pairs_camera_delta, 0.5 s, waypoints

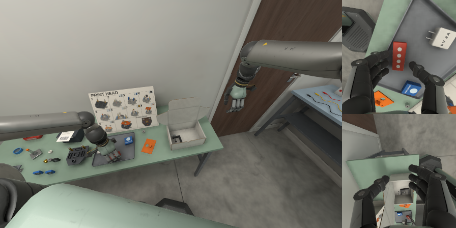R 334 -45 658, 0 67 74, 19 73 -66, 44, tips 0 -32 145, 23 30 147, 0 30 147, -23 30 147. L -352 245 697, -1 67 74, -60 -59 54, 45, tips 0 32 145, 23 -30 146, 0 -30 147, -23 -31 147. Base. Camera 719, 0 -68 -74

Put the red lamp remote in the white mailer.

R: position x=+0 y=+0 z=+0 rotation rx=+0.0 ry=-0.1 rz=+0.1 grip=+1 thumb thumb_x=+0 thumb_y=+0 thumb_z=+0 index index_x=+0 index_y=+0 index_z=+0 middle middle_x=+0 middle_y=+0 middle_z=+0 ring ring_x=+0 ring_y=+0 ring_z=+0 | L: position x=-5 y=+0 z=+12 rotation rx=+0.1 ry=+0.1 rz=+0.0 grip=+1 thumb thumb_x=+0 thumb_y=+0 thumb_z=+0 index index_x=+0 index_y=+0 index_z=+0 middle middle_x=+0 middle_y=+0 middle_z=+0 ring ring_x=+0 ring_y=+0 ring_z=+0 | base forward=+0 left=+0 turn_left=+0.0
